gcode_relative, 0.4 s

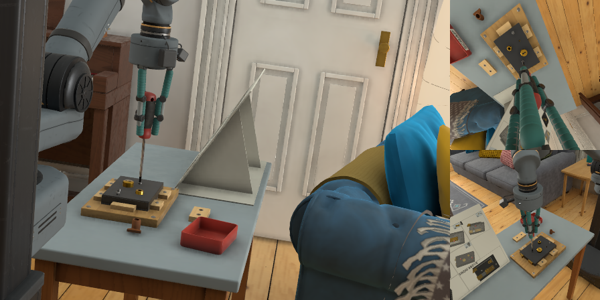R 660 -89 167, -1 0 -100, -19 98 0, 28. Camera -883 -416 529, 97 9 -24, 13 -98 12

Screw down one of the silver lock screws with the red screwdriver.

G91 G1 X0.3 Y-0.5 Z5.1 A0.6 B-0.3 C37.3 S0.3
